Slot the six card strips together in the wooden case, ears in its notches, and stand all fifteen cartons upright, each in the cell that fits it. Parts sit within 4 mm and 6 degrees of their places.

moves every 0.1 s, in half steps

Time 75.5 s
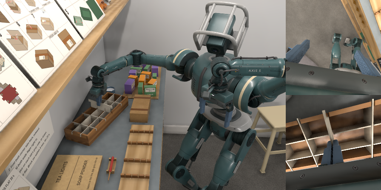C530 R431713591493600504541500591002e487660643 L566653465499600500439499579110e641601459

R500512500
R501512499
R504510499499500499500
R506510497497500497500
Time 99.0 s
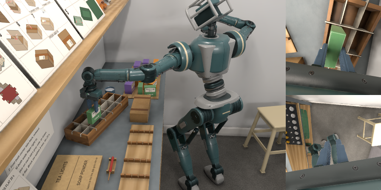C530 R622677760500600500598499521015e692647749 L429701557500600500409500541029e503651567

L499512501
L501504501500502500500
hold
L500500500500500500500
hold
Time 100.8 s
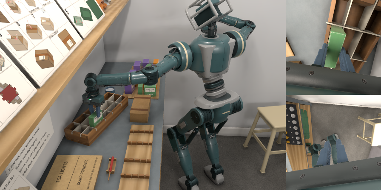C530 R622677760500600500598500521015e692647749 L431709557500600500409499541028e506654566

L500536500
L500534500
L501528501
L501518501
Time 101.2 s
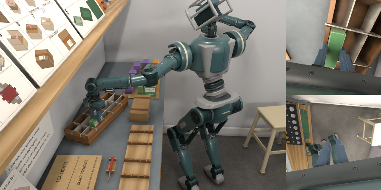C530 R622677760500600500598500521015e692647749 L431716557500600500409500541028e506656566

L500510500
hold
L500502500500500500510
L500500500500500500507
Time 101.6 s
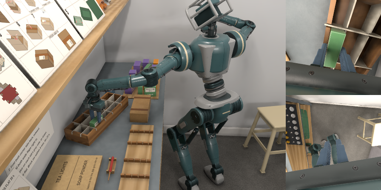C530 R622677760500600500598500521015e692647749 L431717557500600500409499541035e506656566

L500500500
hold
L500498500
L500488500e500504500
L501474504
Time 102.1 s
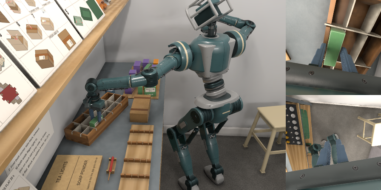C530 R622677760500600500598500521015e692647749 L431715557500600500409499541035e506657566

L509460522
L519454545
L532468579
L541488604500498500500e530498483
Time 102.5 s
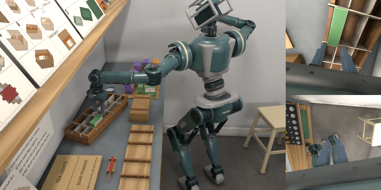C530 R622677760500600500598499521015e692647749 L436708570499600500409499541035e510654563

L546500618e526504487
L547500620501498499500e513504493
L547500620501498499500e500502500
L546500621e494500503
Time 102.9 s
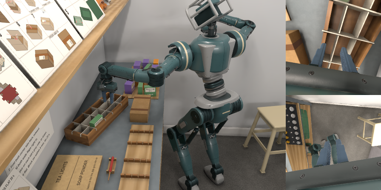C530 R622677760500600500598499521015e692647749 L446708595499600499408500539035e513654561

L547502622501498499500e481500509
L547502622501498499503e472500514
L547502620501498499500e462502521
L547500620503498500500e455502528
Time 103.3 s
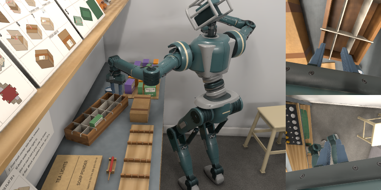C530 R622677760500600500598499521015e692647749 L456708620499600499408500538038e508654564

L547500620e446502536
L547500620501498499500e437500547
L546500618e430498559
L546500618501498499500e428502566
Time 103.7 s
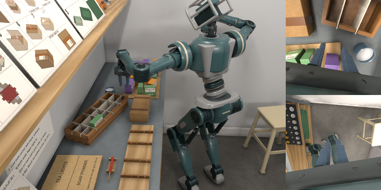C530 R622677760500600500598499521015e692647749 L466708646500600500407500537038e495654574

L546500618
L546500618501498499500
L546500618
L546500618500498500500
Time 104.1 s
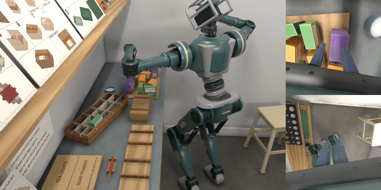C530 R622677760500600500598499521015e692647749 L476708671500600500407500536038e480654593

L546500618501498501500
L546500618503498500503
L546500618501498499500e471500625
Re499504501 L546500618e482496628
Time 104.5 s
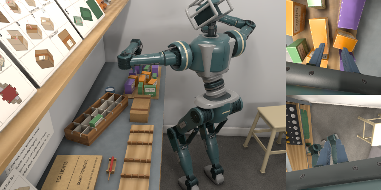C530 R622677760500600501598499521015e692647749 L485708696500600500406500534041e471655620

L546500618501498501500
L546500618
L545498617501498499500
L543500612501498499500
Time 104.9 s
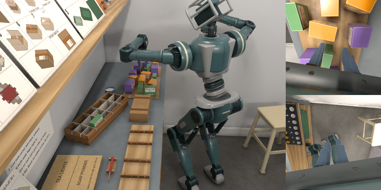C530 R622677760500600500598499521015e692647749 L495708722500600500405501533041e472655647

L541500604
L533502589
L523504563501498501500
L513506537
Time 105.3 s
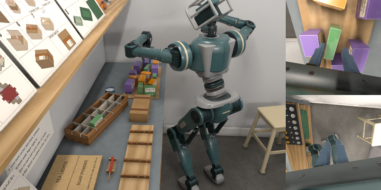C530 R622677760500600500598499521015e692647749 L502708738500600499405500532041e478656666

L504504516
hold
hold
hold
L500500500
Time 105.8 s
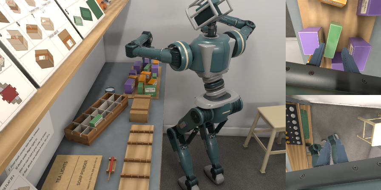C530 R622677760500600500598500521015e692647749 L502709739500600500405500532041e479656668

hold
L500504500500500500496
L501512499
L504524499500502500500
L504534499
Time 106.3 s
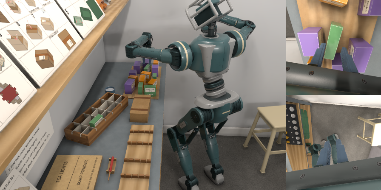C530 R622677760500600500598500521015e692647749 L503711739500600500405500532037e479657668

L504538499
L501536499
L500526500501500499500
L500516500
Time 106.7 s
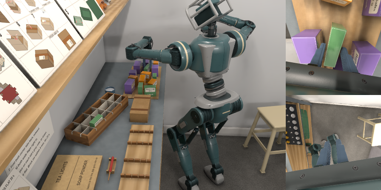C530 R622677760500600500598500521015e692647749 L503719739500600500405500532037e479660668

L500510500
hold
L500500500500500500482
hold
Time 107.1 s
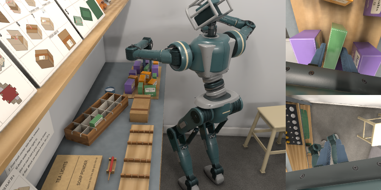C530 R622677760500600500598500521015e692647749 L503720739500600500405500532032e479661668

hold
hold
L500492500
L500480500
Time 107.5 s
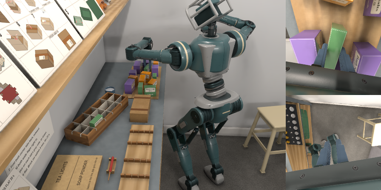C530 R622677760500600500598500521015e692647749 L503719739500600500405500532029e479661668

L500458500
L500434500e499466501
Re500500500 L497416494e497456497
L494406484
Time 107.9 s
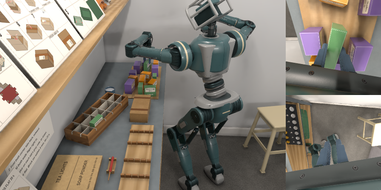C530 R622677760500600500598500521015e692647749 L503707739500600501405500532028e479654667

L485420460
L469446425500502500500
L460474398
L455490386
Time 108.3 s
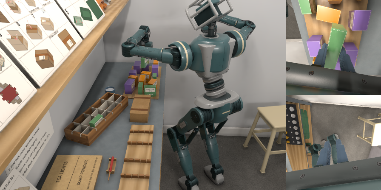C530 R622677760500600500598500521015e692647749 L497694724500600501406500533028e473650653

L455500383497502500500
L457502382497504500500
L457502382
L456502381
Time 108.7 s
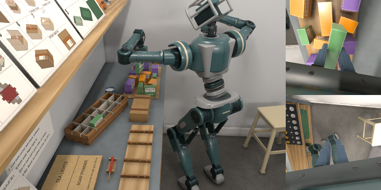C530 R622677760500600500598500521015e692647749 L488694699500600501406500535028e470652627

L454502382499502499500
L454500382
L454500382499502501500
L455500383499504501500
